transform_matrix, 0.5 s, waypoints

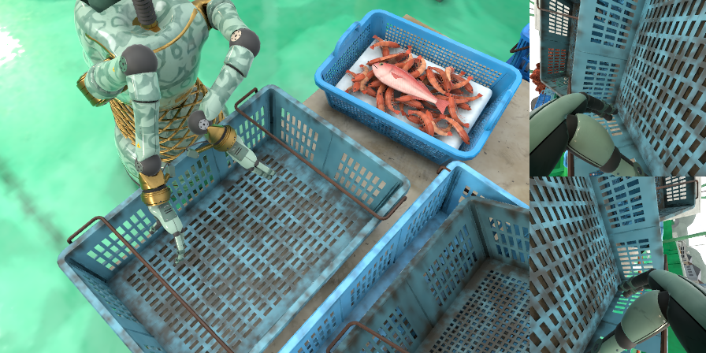R 425 -316 400, 0 -49 -87, 100 1 0, 81, tips 13 -10 103, 18 89 104, 3 90 105. L 422 -15 398, 0 49 -87, -100 -1 0, 81, tips 13 10 103, 18 -89 104, 3 -90 105. Camera 897 -436 1409, -37 35 -86, 72 70 -3
right matrix: -0.006 1.000 0.001 0.425 0.872 0.006 -0.489 -0.316 -0.489 -0.002 -0.872 0.400; gripper: 0.081; thumb: 0.013 -0.010 0.103; index: 0.018 0.089 0.104; middle: 0.003 0.090 0.105
left matrix: 0.007 -1.000 -0.004 0.422 -0.870 -0.008 0.492 -0.015 -0.492 0.000 -0.870 0.398; gripper: 0.081; thumb: 0.013 0.010 0.103; index: 0.018 -0.089 0.104; middle: 0.003 -0.090 0.105

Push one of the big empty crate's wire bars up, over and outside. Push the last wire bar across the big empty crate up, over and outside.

right matrix: -0.006 1.000 0.001 0.428 0.823 0.006 -0.568 -0.374 -0.568 -0.002 -0.823 0.418
left matrix: 0.014 -1.000 -0.005 0.425 -0.819 -0.014 0.574 0.042 -0.574 -0.004 -0.819 0.424
